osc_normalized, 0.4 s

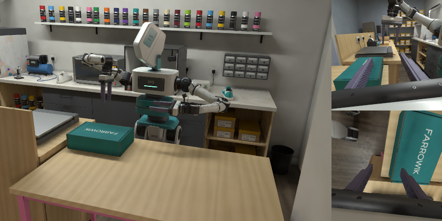R 415 -217 241, 12 0 -99, 99 5 12, 79. L 416 113 243, 6 -100 0, -99 -6 12, 79. Base. Camera 1939 621 747, -91 -26 -32, -28 96 4

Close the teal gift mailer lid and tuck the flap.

[-0.023, -0.003, 0.035, 0.000, 0.000, 0.000, -0.24, -0.019, 0.025, 0.050, 0.000, 0.000, 0.000, -0.24, 0.000, 0.000, 0.000]
